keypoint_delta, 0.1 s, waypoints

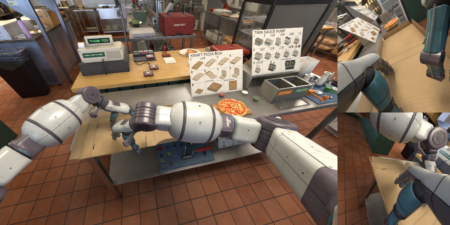R -198 546 386, -5 100 1, -85 -4 53, 119, tips 22 -14 151, 30 130 154, 5 130 154. L -251 591 559, 1 100 2, -90 2 -43, 119, tips 22 12 151, 30 -130 153, 6 -130 154. Base. Head -11 42. Camera 611, 0 67 74, 100 0 0

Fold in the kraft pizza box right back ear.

R490525511507494493513506503t500500500i500500500m500500500 L501516500508497500487504490t501496501i500501500m501504502 B500500500 E501500
